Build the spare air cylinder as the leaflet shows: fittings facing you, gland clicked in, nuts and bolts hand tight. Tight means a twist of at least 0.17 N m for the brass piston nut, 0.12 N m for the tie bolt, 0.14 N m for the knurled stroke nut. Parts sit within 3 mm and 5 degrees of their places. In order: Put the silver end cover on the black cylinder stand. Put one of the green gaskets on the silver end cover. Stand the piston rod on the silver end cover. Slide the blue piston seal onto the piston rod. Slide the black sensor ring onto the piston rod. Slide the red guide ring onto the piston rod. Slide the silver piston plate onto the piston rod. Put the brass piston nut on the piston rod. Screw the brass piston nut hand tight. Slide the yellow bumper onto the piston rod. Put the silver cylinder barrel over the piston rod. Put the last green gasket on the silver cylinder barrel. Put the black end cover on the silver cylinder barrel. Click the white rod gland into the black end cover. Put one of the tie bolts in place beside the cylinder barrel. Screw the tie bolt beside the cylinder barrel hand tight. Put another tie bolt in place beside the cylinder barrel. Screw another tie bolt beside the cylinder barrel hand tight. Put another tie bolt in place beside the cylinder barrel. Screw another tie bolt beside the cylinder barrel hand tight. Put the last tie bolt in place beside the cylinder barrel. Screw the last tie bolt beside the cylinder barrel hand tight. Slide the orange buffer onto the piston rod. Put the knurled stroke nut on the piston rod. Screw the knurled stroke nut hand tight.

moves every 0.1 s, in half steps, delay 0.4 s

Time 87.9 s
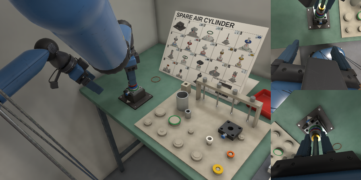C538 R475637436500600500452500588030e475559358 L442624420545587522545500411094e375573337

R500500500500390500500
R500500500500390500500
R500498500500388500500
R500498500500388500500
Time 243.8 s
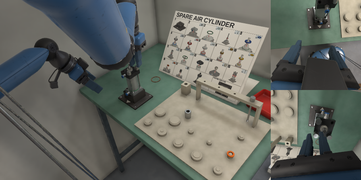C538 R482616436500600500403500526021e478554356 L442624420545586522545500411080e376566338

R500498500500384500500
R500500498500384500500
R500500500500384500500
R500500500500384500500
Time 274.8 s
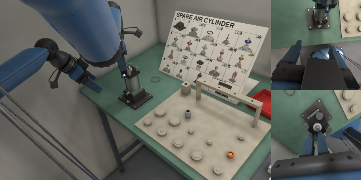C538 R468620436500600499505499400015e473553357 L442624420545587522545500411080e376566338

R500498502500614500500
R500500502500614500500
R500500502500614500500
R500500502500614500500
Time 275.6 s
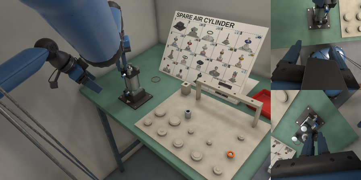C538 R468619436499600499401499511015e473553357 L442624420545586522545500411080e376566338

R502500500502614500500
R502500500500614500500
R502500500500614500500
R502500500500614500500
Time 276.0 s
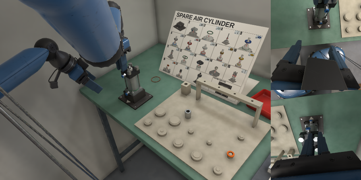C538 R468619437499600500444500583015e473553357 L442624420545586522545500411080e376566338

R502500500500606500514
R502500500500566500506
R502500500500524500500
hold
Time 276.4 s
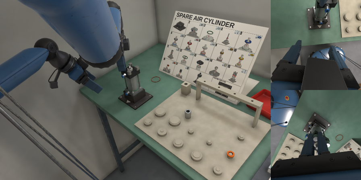C538 R468619437500600500526500597015e473553357 L441624420545586522545500411080e376566338

R500500500
hold
hold
hold
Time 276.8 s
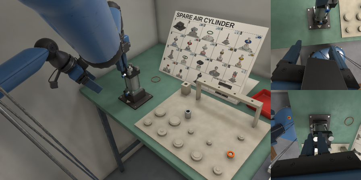C538 R468620437500600500562500578027e473553357 L442624420545586522545500411080e376566338

hold
R500488498500480500500
R500478498500456500500
R500482500500426500500
R500492500500398500500
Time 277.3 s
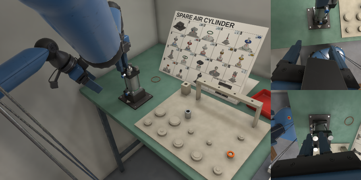C538 R468620437500600500562500578021e473553357 L442624420545586522545500411080e376566338

R500498500500386500500
R500500500500384500500
R500500500500386500500
R500498500500384500500
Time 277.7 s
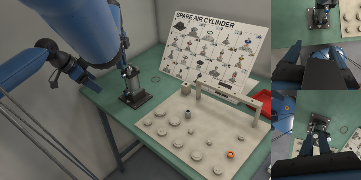C538 R468616437500600501513500599021e473553357 L442624420545587522545500411080e376566338

R500498500500384500500
R500500500500384500500
R500500498500384500500
R500500500500384500500
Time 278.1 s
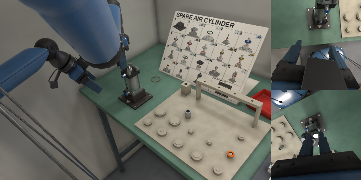C538 R468616437499600500432499573021e473553357 L442624420545587522545500411080e376566338

R500500500500386500500
R500498500500384500500
R500498498500384500500
R500500500500384500500
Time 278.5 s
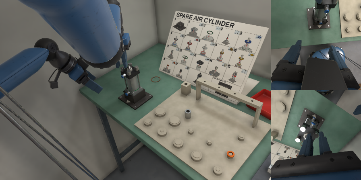C538 R468616437499600500400499494021e473553357 L442624420545587522545500411080e376566338

R500500500500384500500
R500500500500384500500
R500500500500384500500
R500500500500384500500
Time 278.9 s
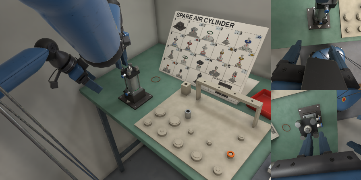C538 R468616437500600499441499419021e473553357 L442624420545587522545500411080e376566338

R500500500500386500500
R500500498500384500500
R500500498500384500500
R500504500500390502500
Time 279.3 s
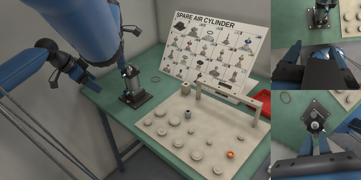C538 R468616437500600499524499403021e472553357 L442624420545587522545500411080e376566338

R500512502500414502500
R502520500500442500490
R500514500502470500500
hold
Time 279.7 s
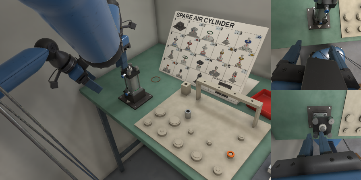C538 R468616437501600500589499455021e472553357 L442624420545586522545500411080e376566338

R500500500500500500500
hold
hold
R502498500500508500500
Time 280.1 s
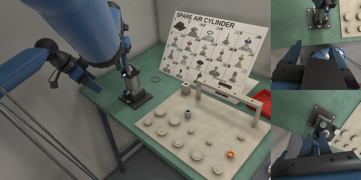C538 R468620437500600500598500481021e472553357 L442624420545587522545500411080e376566338

R502498500500548500495
R502498500500592500500
R500498498500610500500
R500498498500614500500
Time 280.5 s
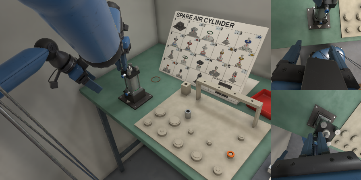C538 R468620437500600500598500480015e472553357 L442624420545586522545500411080e376566338

R500498500500614500500
R500498500498614500500
R500498500498614500500
R500498500500612500500
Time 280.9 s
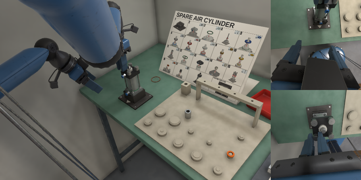C538 R468620437500600500555500417015e473553357 L442624420545587522545500411080e376566338

R500498498500612500500
R500498500500614500500
R500498500500614500500
R500498500500614500500
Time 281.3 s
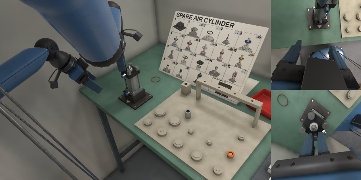C538 R468620437500600500473499404015e473553357 L442624420545587522545500411080e376566338

R500500500500614500500
R500500500500614500500
R500500500500614500500
R500500500500614500500
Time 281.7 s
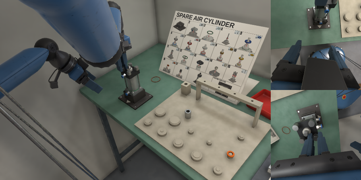C538 R468620437500600500409500458015e473553357 L442624420545586522545500411080e376566338

R502500500500614500500
R502500500500614500500
R502500500500614500500
R502500500500614500500
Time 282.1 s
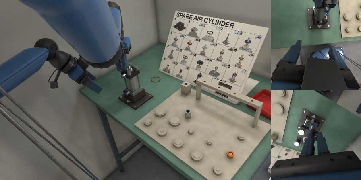C538 R468620436500600500409500542015e473553357 L442624420545586522545500411080e376566338

R502500500500614500500
R502500500500614500500
R502500500500614500500
R502500500500606500514
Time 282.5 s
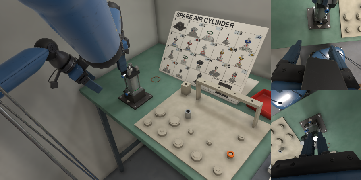C538 R468620437500600500473500596015e473553357 L441624420545586522545500411080e376566338

R502500500500566500506
R502500500500524500500
hold
R500498500500496500500
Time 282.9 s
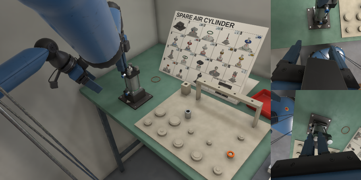C538 R468620437500600500553500585015e473553357 L442624420545586522545500411080e376566338

R498488500500480500500
R498478500500458500500
R500482498500426500500
R500492498500398500500
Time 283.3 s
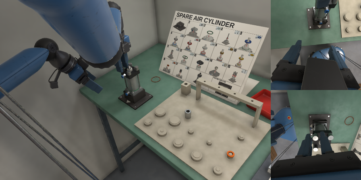C538 R468620437500600500562500578021e473553357 L442624420545587522545500411080e376566338

R500498500500386500500
R500498500500384500500
R500498500500384500500
R500500500500384500500
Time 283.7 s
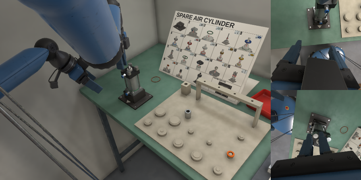C538 R468616436500600500513500599021e473553356 L442624420545586522545500411080e376566338

R500500500500384500500
R500500500500384500500
R500500500500384500500
R500500500500384500500
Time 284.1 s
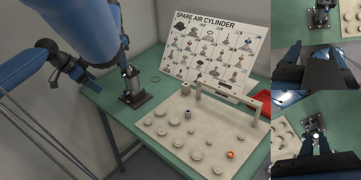C538 R468616437500600500432500573021e473553357 L442624420545587522545500411080e376566338

R500500500500384500500
R500498500500384500500
R500498500500384500500
R500500500500384500500
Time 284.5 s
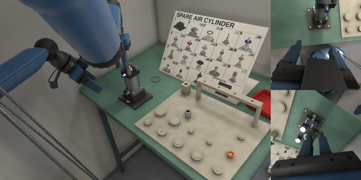C538 R468616437500600500400500494021e473553357 L442624420545587522545500411080e376566338

R500500500500384500500
R500500500500384500500
R500500500500384500500
R500500500500384500500
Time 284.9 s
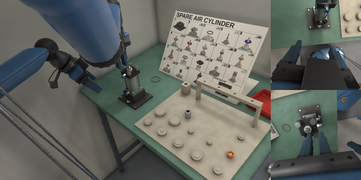C538 R468616436500600499440499420021e473553357 L442624420545586522545500411080e376566338

R500498500500384500500
R500500498500386500500
R500502500500386500500
R500504500500390500500
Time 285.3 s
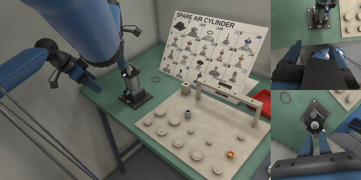C538 R468616437500600499524499403021e472553357 L442624420545587522545500411080e376566338

R500512500500414502500
R500520500500442502500
R502514502500470500500
R500504500
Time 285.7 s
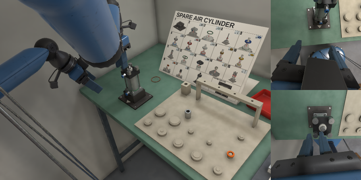C538 R468617437501600500589499455021e472553357 L442624420545586522545500411080e376566338

hold
hold
hold
hold
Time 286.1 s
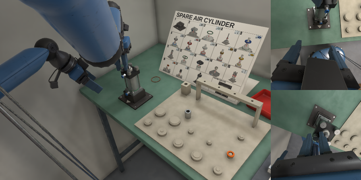C538 R468619437501600500598499481021e472553357 L442624420545587522545500411080e376566338

R500500500500500500490
hold
hold
hold
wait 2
